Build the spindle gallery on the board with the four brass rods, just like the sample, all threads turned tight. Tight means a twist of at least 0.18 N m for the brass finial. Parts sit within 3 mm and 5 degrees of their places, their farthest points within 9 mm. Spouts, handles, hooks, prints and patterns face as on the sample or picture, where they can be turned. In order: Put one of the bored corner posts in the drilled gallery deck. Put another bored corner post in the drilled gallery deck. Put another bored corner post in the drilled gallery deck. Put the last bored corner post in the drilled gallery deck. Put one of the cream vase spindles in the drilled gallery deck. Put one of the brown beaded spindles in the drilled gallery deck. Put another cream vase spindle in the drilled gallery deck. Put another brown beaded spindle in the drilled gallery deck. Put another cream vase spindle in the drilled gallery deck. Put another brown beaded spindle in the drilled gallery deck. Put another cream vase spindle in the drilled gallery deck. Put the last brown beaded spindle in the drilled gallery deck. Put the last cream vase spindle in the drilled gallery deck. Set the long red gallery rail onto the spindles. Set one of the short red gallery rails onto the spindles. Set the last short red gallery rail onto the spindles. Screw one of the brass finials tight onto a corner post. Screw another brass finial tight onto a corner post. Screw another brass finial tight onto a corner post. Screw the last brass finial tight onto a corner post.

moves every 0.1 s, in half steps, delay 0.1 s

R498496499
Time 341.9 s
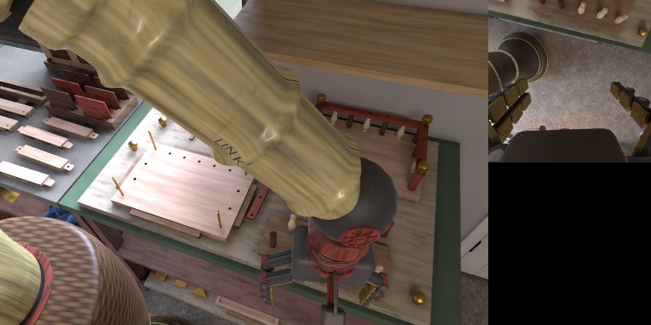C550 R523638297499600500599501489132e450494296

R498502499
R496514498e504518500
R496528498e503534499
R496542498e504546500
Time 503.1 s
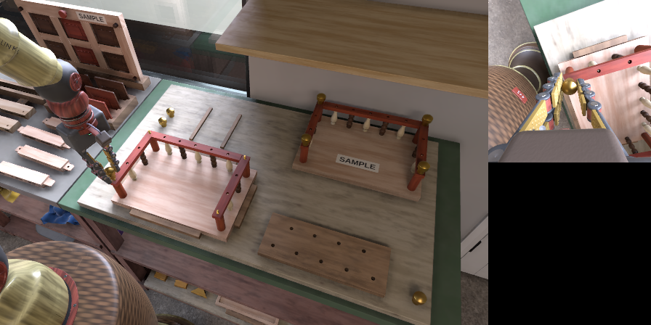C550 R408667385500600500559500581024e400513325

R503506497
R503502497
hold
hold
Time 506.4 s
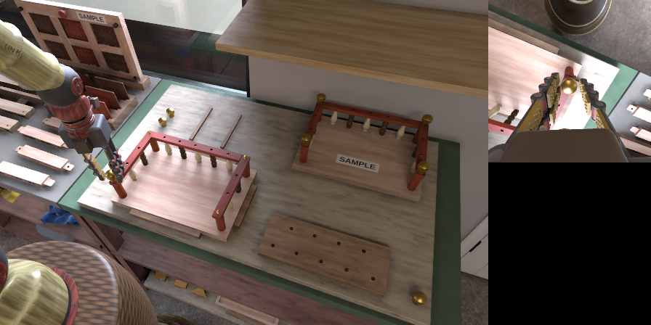C550 R408669385500600500401500490035e400513327

R501496498500390500500
R501496498500388500500
R501498498500388500500
R502498496500388500500
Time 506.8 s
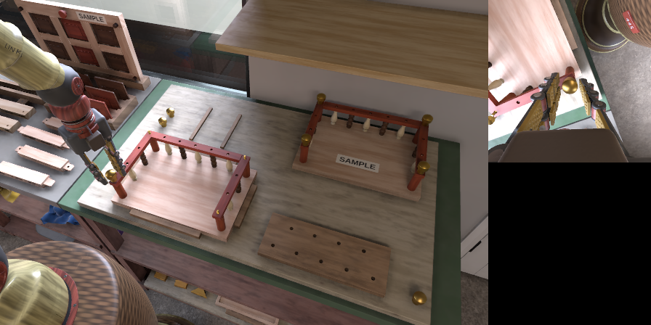C550 R408669385500600500431500427035e400513327

R502496496500388500500
R501496498500388500500
R501498498500388500500
R503498499500388500500
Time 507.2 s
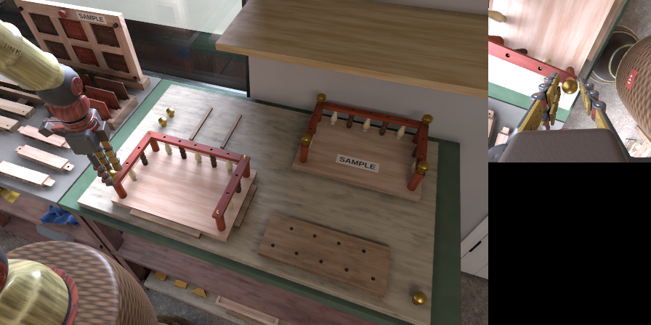C550 R408669385500600500518500402035e400513327

R503498497500388500500
R501498498500388500500
R501498498500388500500
R501496498500390500500
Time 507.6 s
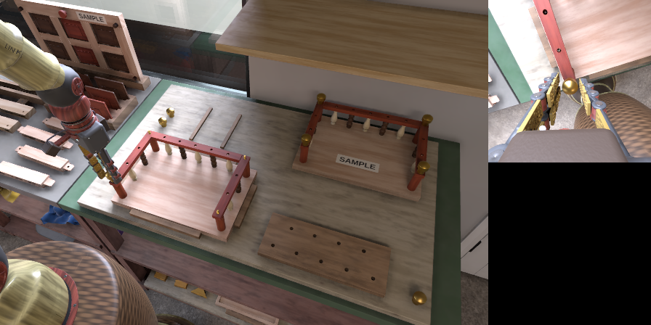C550 R408669385500600500585500448035e400513327

R501496498500390500500
R502498496500388500500
R503498497500388500500
R503498499500388500500
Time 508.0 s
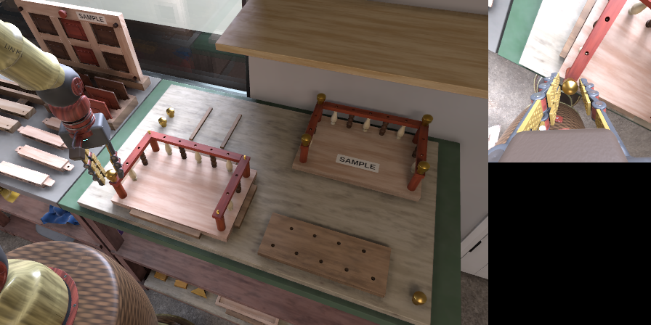C550 R408669385500600500596500528035e400513327

R501496498500388500500
R501496498500388500500
R501496498503388499500
R501498498502388501500
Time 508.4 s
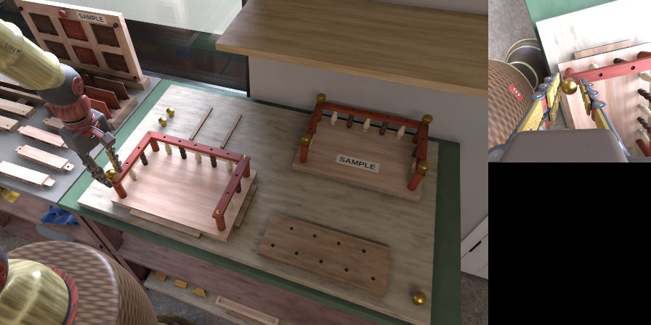C550 R408669385500600500544500590035e400513327

R502498496500388500500
R503498499500390500500
R501498498501390498500
R502498496501388498500
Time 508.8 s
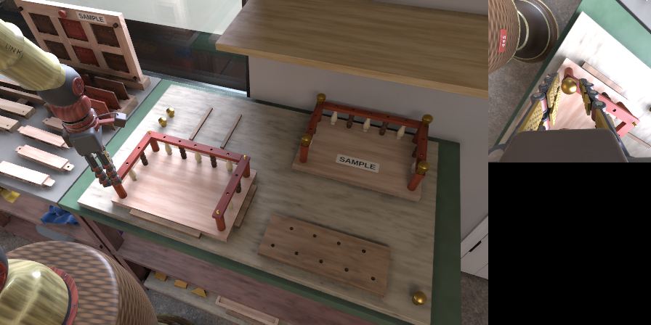C550 R408669385500600500473500596035e400513327

R502496496500388500500
R501496498500396500479
R501498498500432500500
R501498498500472500500
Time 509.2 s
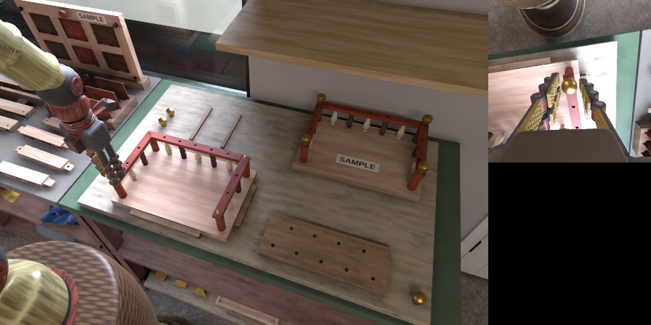C550 R408669385500600500408500540035e400513327

hold
hold
hold
hold
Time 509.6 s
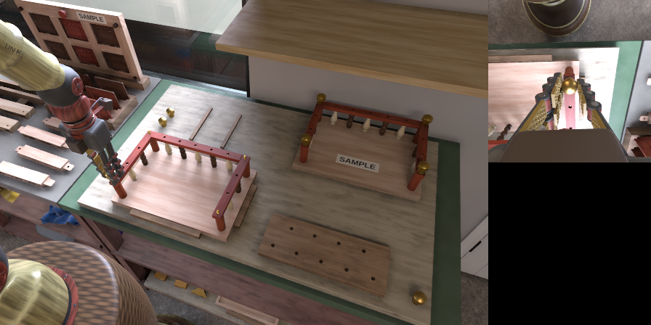C550 R408669385500600500406500535025e400513327

hold
R501496498500546500500
R501496498500594500500
R501496498502612501500
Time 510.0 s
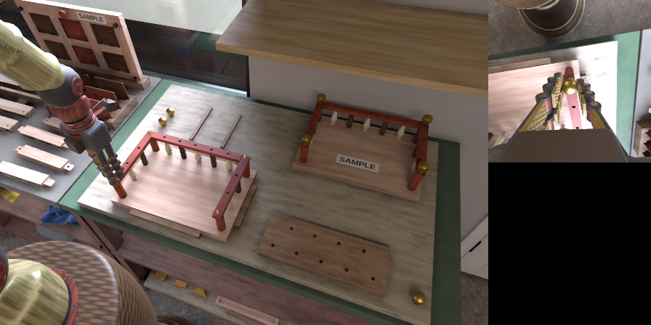C550 R408669385500600500417500556024e400513327

R501496498502612501500
R501496498499612502500
R501496498502612501500
R501496498502612501500
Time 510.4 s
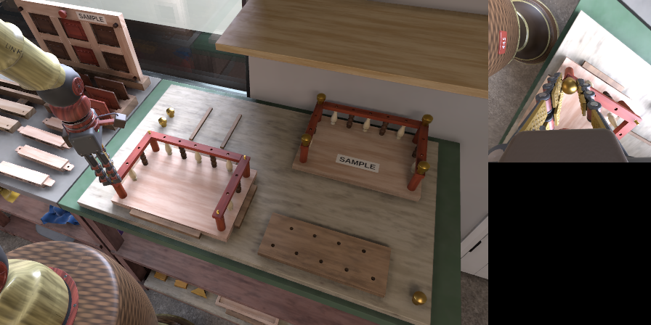C550 R408669385500600500486500599024e400513327

R501496498502612501500
R501496498502612501500
R500496500502612501500
R500496500502612501500
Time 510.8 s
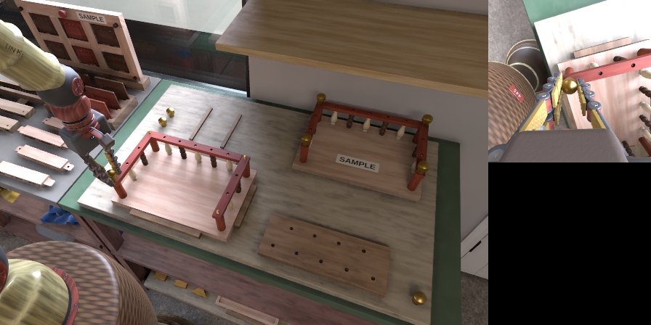C550 R408669385500600499564500577024e400513327

R500496500502612501500
R500496500502612501500
R500496500502612501500
R500496500502612501500
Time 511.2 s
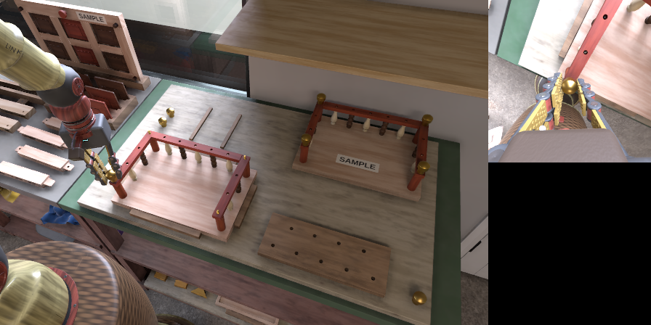C550 R408669385500600499600500505024e400513327

R500496500502612501500
R500496500502614501500
R500496500502614501500
R502496501502612501500
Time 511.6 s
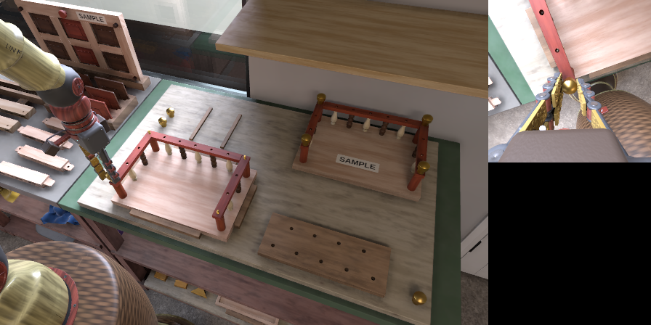C550 R408669385500600499570500428024e400513327

R502496501500612500500
R502496501500612500500
R503496499502612501500
R503496499500612500500
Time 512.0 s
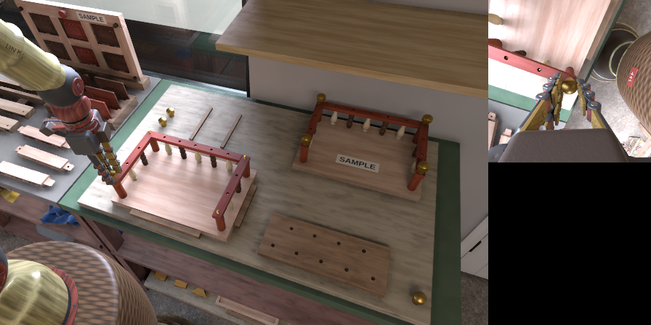C550 R408669385500600499494499400024e400513327

R503496499500612500500
R503496499500612500500
R503494499500612500510
R501494498500612500500
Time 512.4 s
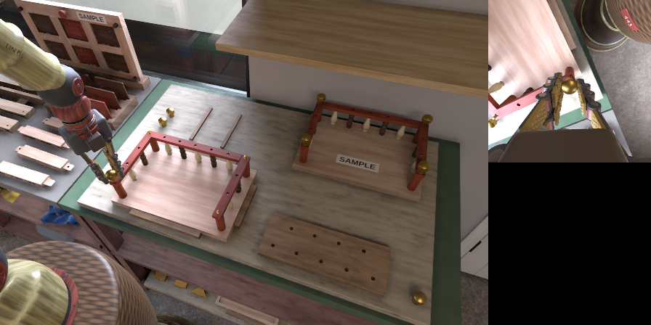C550 R408669385500600500429500430024e400513327

R501494498500604500500
R501494498500566500500
R501494498500524500500
R502498496500504500500
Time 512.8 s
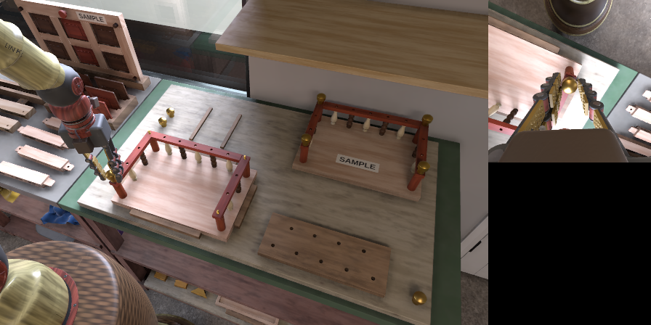C550 R408669385500600500400500493033e400513327

hold
hold
hold
R501498498500454500500
R501498498500408500500
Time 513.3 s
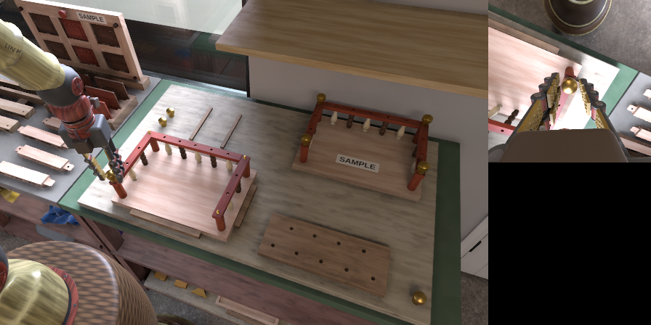C550 R408669385500600500401500490034e400513327

R501498498500390500500
R502496496500388500500
R503496497500388500500
R503496499500388500500
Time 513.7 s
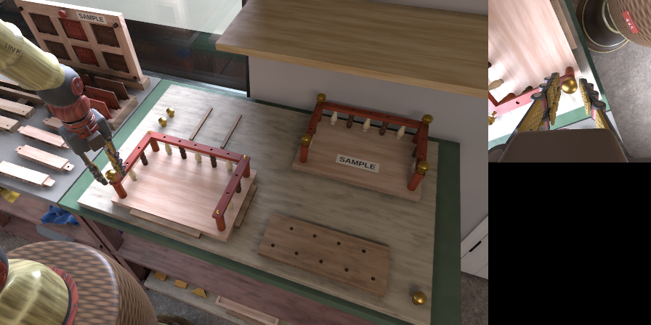C550 R408669385500600500439500420034e400513327

R501498498500388500500
R501498498500388500500
R502498496500388500500
R501496498500388500500
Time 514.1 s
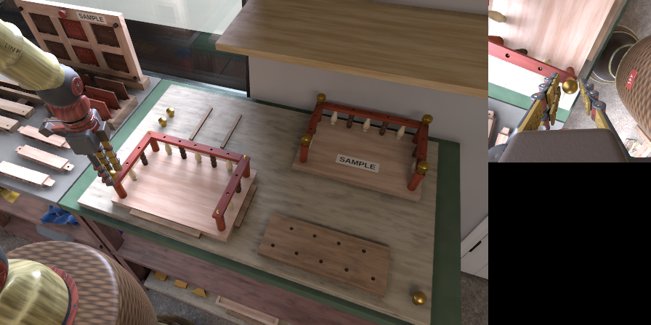C550 R408669385500600500518500402034e400513327

R501496498500388500500
R503498499500388500500
R503498497500390500500
R501498498500390500500
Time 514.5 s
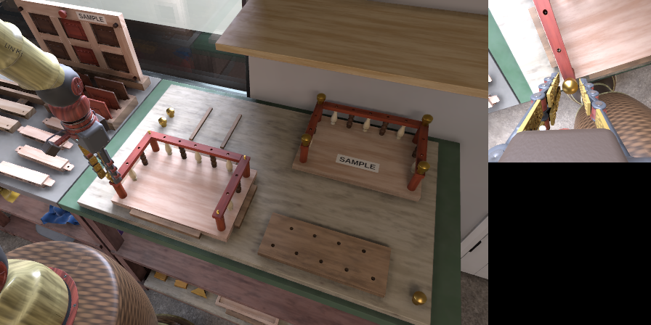C550 R408669385500600500585500448034e400513327

R501496498500388500500
R501496498500388500500
R503496499500388500500
R501498498500388500500
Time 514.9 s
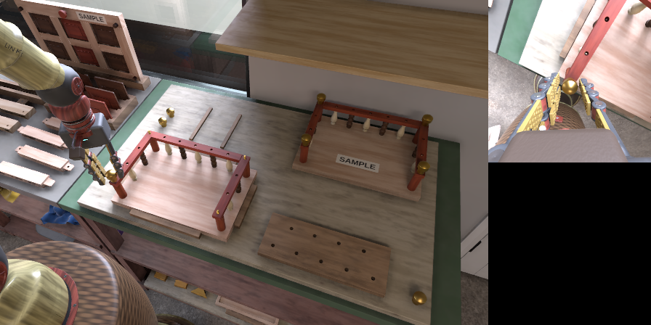C550 R408669385500600500596500528034e400513327

R501498498500388500500
R502498496500388500500
R502496496502388501500
R501496498502388501500
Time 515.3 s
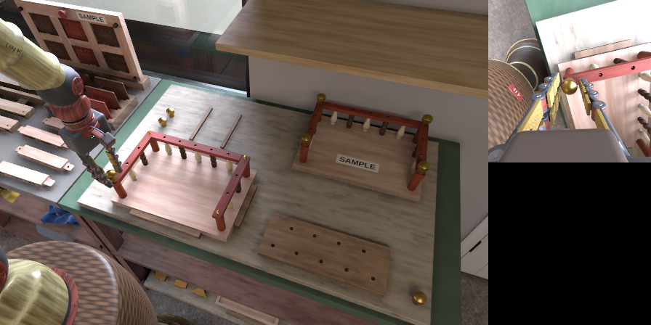C550 R408669385500600500544500590034e400513327

R503498499501390498500
R503498499501388498500
R501498498500388500500
R501496498500388500500
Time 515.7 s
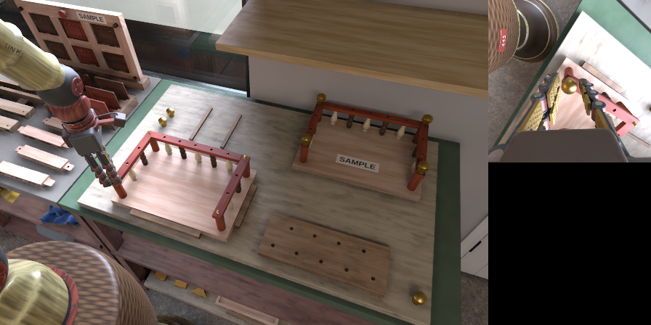C550 R408669385500600500463500593034e400513327

R501496498500388500500
R502498496500396500479
R502498496500434500500
R501498498500474500500
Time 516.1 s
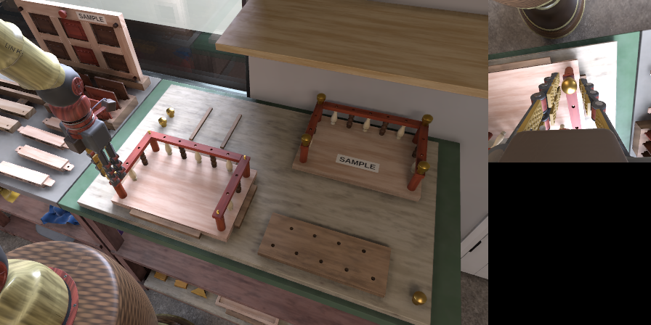C550 R408669385500600500408500540034e400513327

hold
hold
R502496496502500501500
R501496498
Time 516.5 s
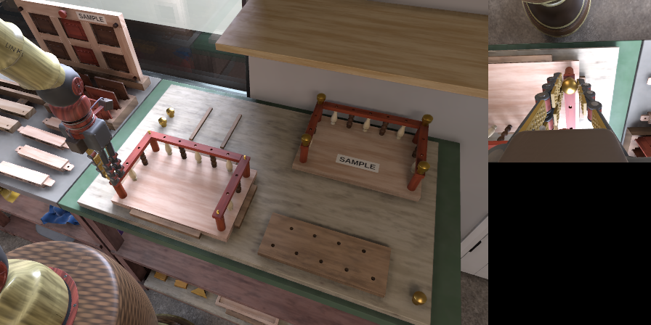C550 R408669385500600499406500535026e400513327

hold
hold
R501496498500546500500
R501496498500592500500
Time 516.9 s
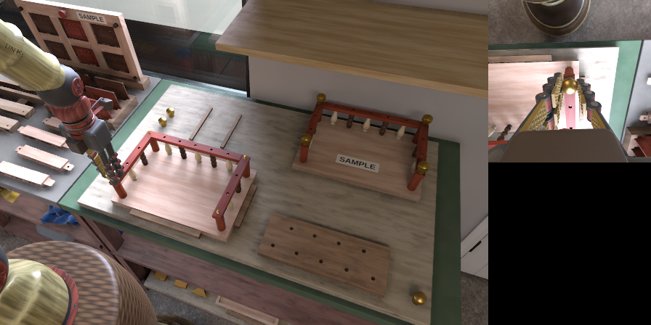C550 R408669385500600500408500539024e400513327

R501496498499610502500
R501496498499612502500
R501496498500614500500
R501496498500612500500
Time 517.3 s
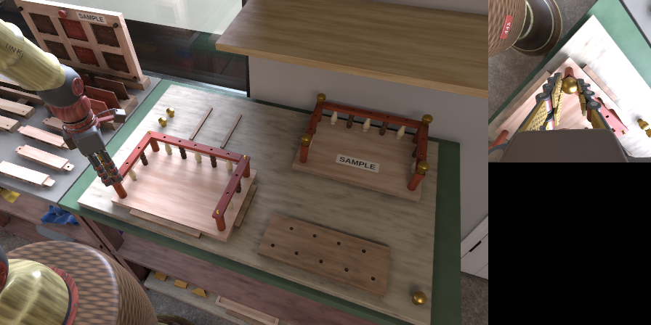C550 R408669385500600500455500590024e400513327

R501496498502612501500
R501496498502612501500
R501496498502612501500
R500496500502612501500
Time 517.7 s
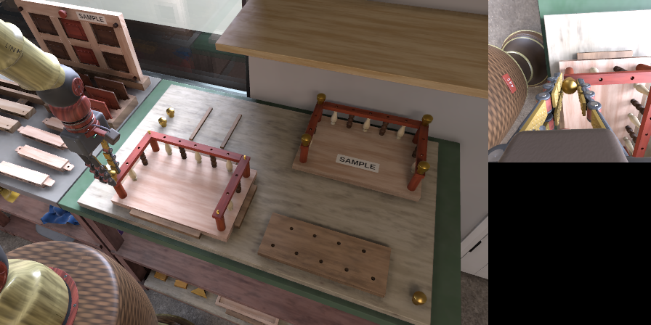C550 R408669385500600500546500589024e400513327

R500496500502612501500
R500496500502612501500
R500496500502612501500
R500496500502612501500
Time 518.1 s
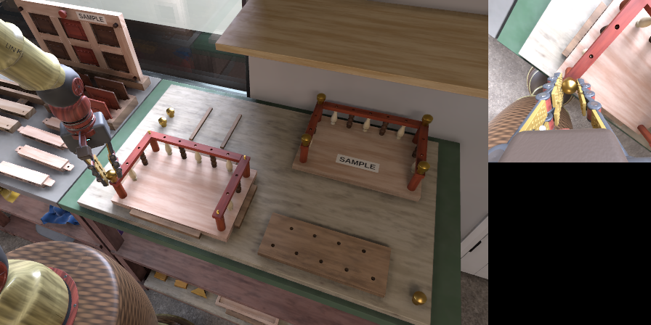C550 R408669385500600499597500525024e400513328

R500496500502614501500
R500496500502614501500
R500496500502612501500
R500496500502612501500
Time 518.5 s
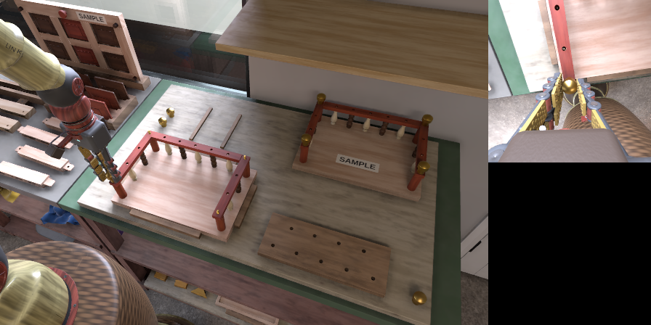C550 R408669385500600499583500444024e400513328

R502496501502612501500
R502494501502612501500
R502494501502612501500
R503494499502612501500
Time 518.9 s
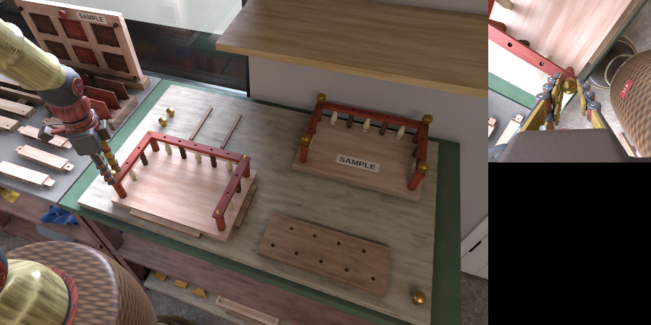C550 R408669385500600499515499401024e400513328

R503494499500612500500
R503494499500612500500
R503494499500612500500
R503494499500612500510
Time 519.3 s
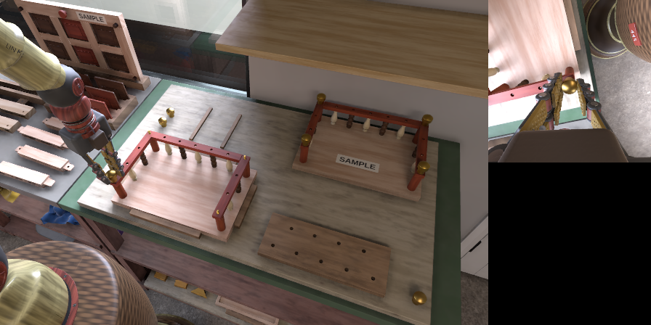C550 R408669385500600500436499423024e400513328

R501494498500612500500
R501494498500604500500
R501494498500566500500
R501494498500524500500
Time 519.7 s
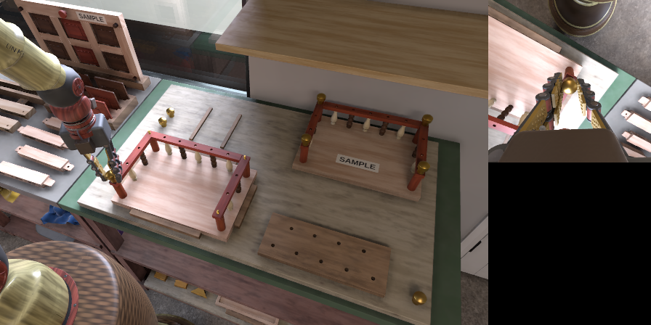C550 R408669385500600500401500489024e400513328

R501496498500504500500
hold
hold
hold
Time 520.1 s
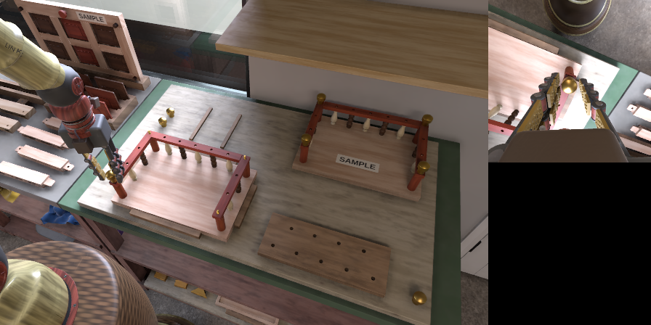C550 R408669385500600500400500494034e400513328

R502496496500454500500
R502496496500408500500
R502498496500390500500
R501498498500388500500
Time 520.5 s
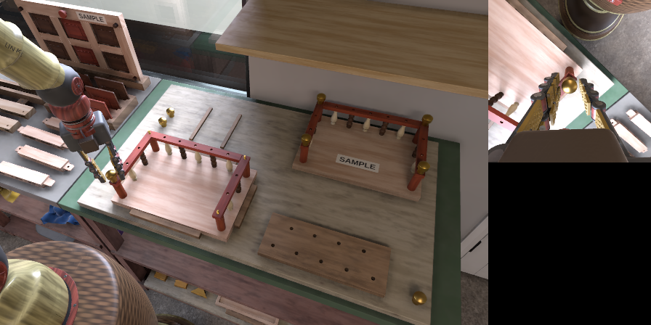C550 R408669385500600500412500452034e400513327

R503498499500388500500
R503496499500388500500
R502496496500388500500
R502498496500388500500
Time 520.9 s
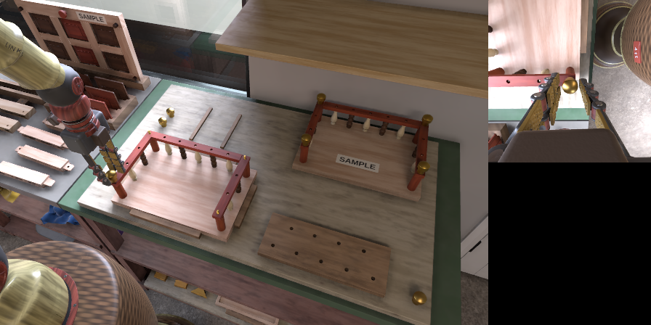C550 R408669385500600500477500403034e400513328

R501498498500388500500
R501498498500388500500
R503496499500388500500
R503496499500388500500
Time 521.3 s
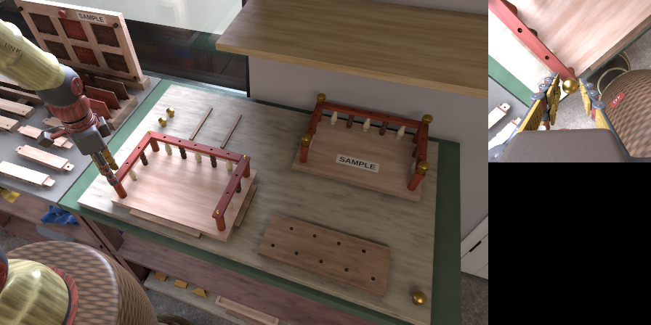C550 R408669385500600500557499418034e400513328

R501496498500390500500
R501498498500390500500
R501498498500388500500
R501498498500388500500
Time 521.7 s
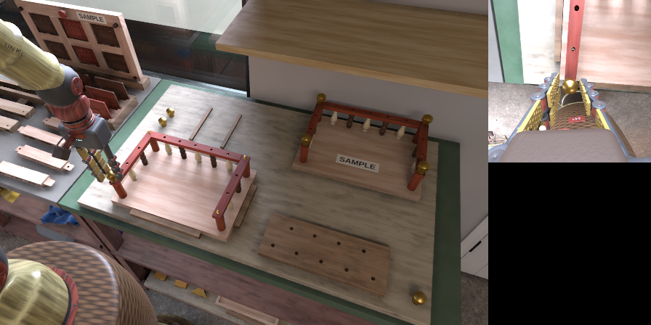C550 R408669385500600500599500486034e400513327

R502498496500388500500
R503498497500388500500
R503496499500388500500
R501496498500388500500
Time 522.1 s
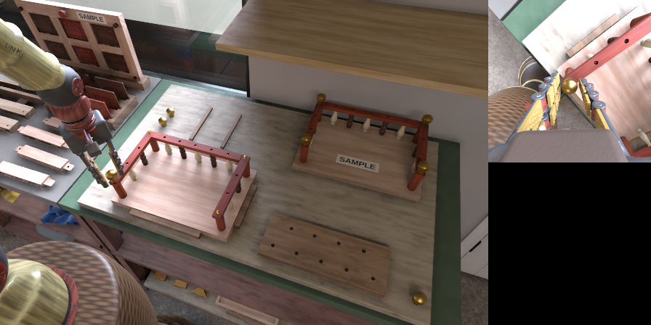C550 R408669385500600500577500564034e400513328

R501498498500388500500
R501498498500388500500
R501498498502390501500
R502496496502390501500
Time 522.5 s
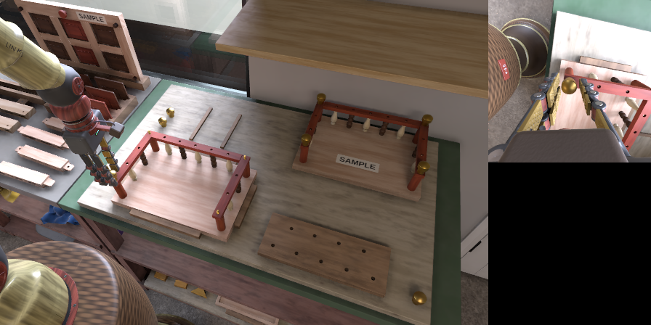C550 R408669386500600500504500600034e400513328

R502496496501388498500
R501496498501388498500
R501498498500388500500
R503498499500396500479
